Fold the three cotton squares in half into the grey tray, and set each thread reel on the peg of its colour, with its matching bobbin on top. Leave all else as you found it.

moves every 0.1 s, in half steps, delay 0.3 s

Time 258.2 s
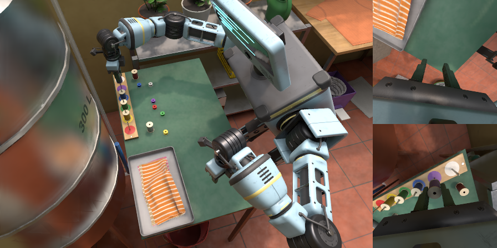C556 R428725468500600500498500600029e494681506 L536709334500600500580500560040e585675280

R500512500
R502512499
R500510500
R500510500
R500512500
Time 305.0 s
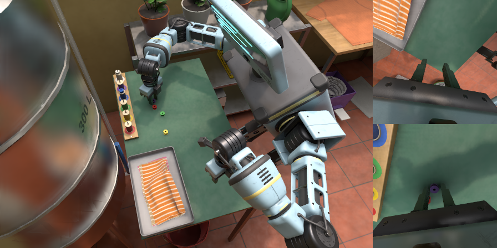C556 R468745449500600500555500584029e498696519 L536709334500600500580500560040e585677280

hold
R500500500500500500497
hold
R500500500500500500497
hold
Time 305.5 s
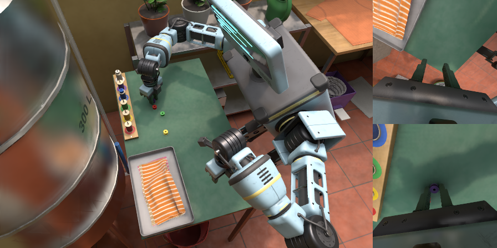C556 R468745449500600500555500584021e498696519 L536709334500600500580500560040e585677280

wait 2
R500484500
R498466501
R497450499
R496442501500498500500
R489442505500492500500
R480446509500484500500
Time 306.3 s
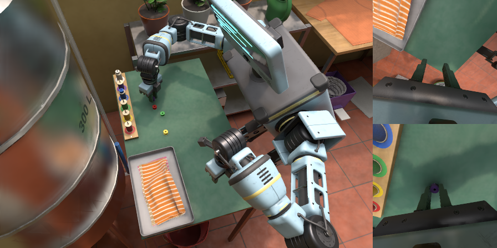C556 R467739450500600500555500584020e498693519 L536709334500600500580500560040e585677280

R461450517500476500500
R447456525500474500500e497472492
R439470527500472500500
R437482529500472500500
R437494529500472500500
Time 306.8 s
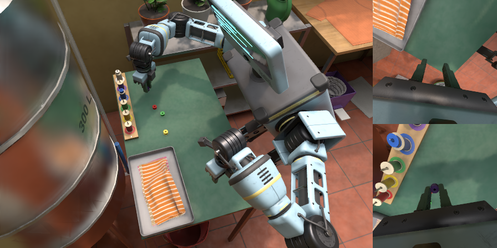C556 R459724453500600500540500591020e497686517 L536709334500600500580500560040e585677280

R437498529501470502500
R435500530501470502500
R435500530501472502500
R439502527501476502500
R445504526500482500500
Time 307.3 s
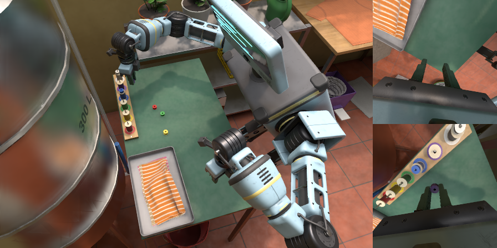C556 R442722461500600500514500599020e495685513 L536709334500600500580500560040e585677280

R456506521500488500500
R469508514501492502500
R483504507
hold
hold
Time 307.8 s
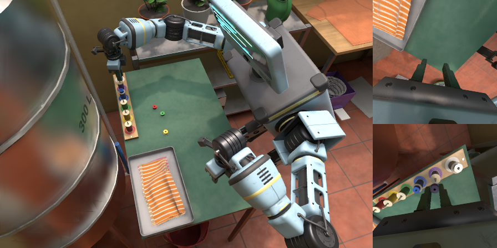C556 R429723467500600500498500600020e493684506 L536709334500600500580500560040e585677280

hold
R498500501
R498502504498500501500
R498506504
R498508501
R500510500
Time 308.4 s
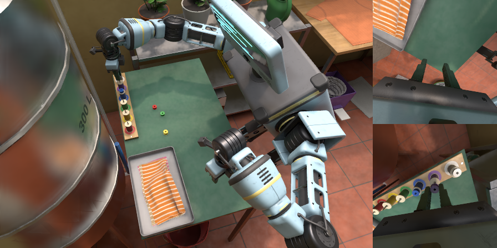C556 R428723468500600500498500600020e493684505 L536709334500600500580500560040e585677280

R500512500
R500512500
R500512500
R500512500
R500512500
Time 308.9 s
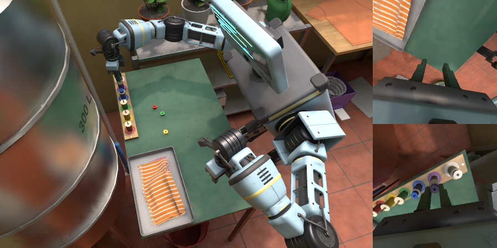C556 R427726468500600500498500600020e493685506 L536709334500600500580500560040e585677280

R500510500
R500510500
R500508500
R500506500
R500506500
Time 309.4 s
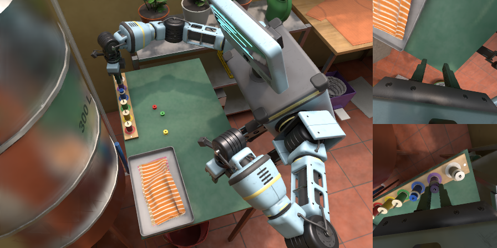C556 R427729468499600500498500600020e493687506 L536709334500600500580500560040e585677280

R500506500
R500506500
hold
R500500500
hold
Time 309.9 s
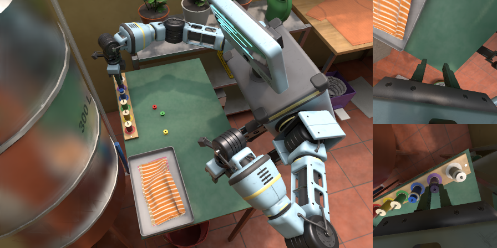C556 R427730468499600500498500600020e493687507 L536709334500600500580500560040e585677280

hold
hold
hold
hold
R500500500500500500512
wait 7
R500496500
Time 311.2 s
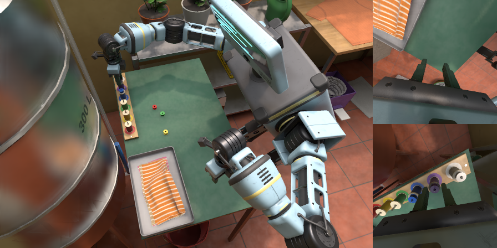C556 R427730468499600500498500600032e493687506 L536709334500600500580500560040e585677280

R500488500
R500480500
R500474500
R500474500
R500484500
hold
R500500500
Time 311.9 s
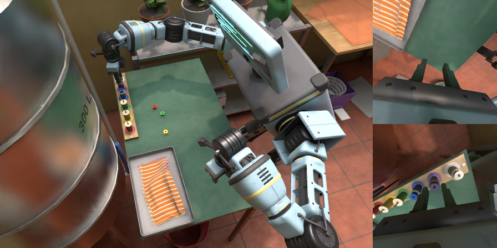C556 R427725468499600500498500600032e493685506 L536709334500600500580500560040e585677280

hold
R503500501
R514500500
R530500498
R544500497
R553500493
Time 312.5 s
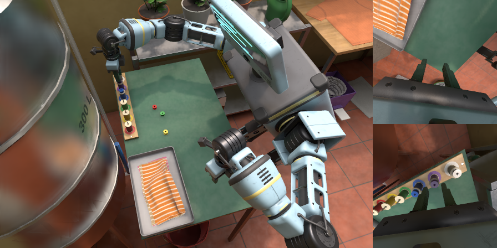C556 R429724468499600500498500600032e493685507 L536709334500600500580500560040e585677280

R557500485501500497500
R559502476
R560506464
R562508455
R561512448
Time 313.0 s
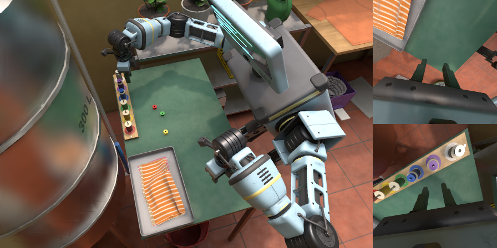C556 R443724465500600500498500600032e497686516 L536709334500600500580500560040e585677280

R562514445
R560518442
R555520443
R547524448e492506481
R541526457e493506483
